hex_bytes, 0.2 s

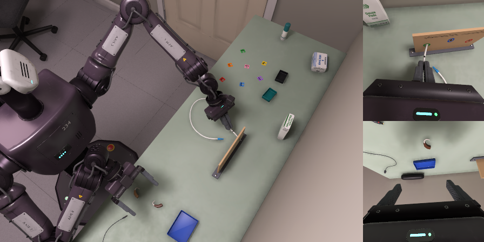R -168 962 221, 64 62 -45, 58 0 82, 110. L 147 1041 522, 41 79 -46, -74 0 -67, 3. Camera 1865, -4 88 47, 100 4 0

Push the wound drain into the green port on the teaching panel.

8008008008008008000008557FC8227947748A8FF0
